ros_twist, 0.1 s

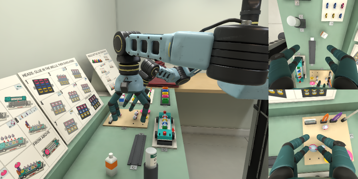R 525 -87 100, 48 -2 -88, -5 -100 0, 18, tips 19 -17 131, 19 17 131, -19 20 132, -19 -20 132. L 453 259 202, 0 0 -100, 100 2 0, 69, tips 19 43 131, 19 -43 131, -19 -43 131, -19 43 131. Base. Camera 345 814 450, 16 -95 -28, -99 -16 -1

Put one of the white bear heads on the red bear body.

right_twist: {linear: {x: -0.080, y: -0.014, z: 0.026}, angular: {x: 0.01, y: -0.01, z: -0.70}}
right_gripper: {position: 0.018}
right_thumb: {thumb_x: 0.000, thumb_y: 0.000, thumb_z: 0.000}
right_index: {index_x: 0.000, index_y: 0.000, index_z: 0.000}
right_middle: {middle_x: 0.000, middle_y: -0.011, middle_z: -0.003}
right_ring: {ring_x: 0.000, ring_y: 0.000, ring_z: 0.000}
left_twist: {linear: {x: 0.000, y: 0.000, z: 0.000}, angular: {x: 0.00, y: 0.00, z: 0.00}}
left_gripper: {position: 0.070}
left_thumb: {thumb_x: 0.000, thumb_y: 0.000, thumb_z: 0.000}
left_index: {index_x: 0.000, index_y: 0.000, index_z: 0.000}
left_middle: {middle_x: 0.000, middle_y: 0.000, middle_z: 0.000}
left_ring: {ring_x: 0.000, ring_y: 0.000, ring_z: 0.000}
cmd_vel: {linear: {x: 0.000, y: 0.000}, angular: {z: 0.00}}
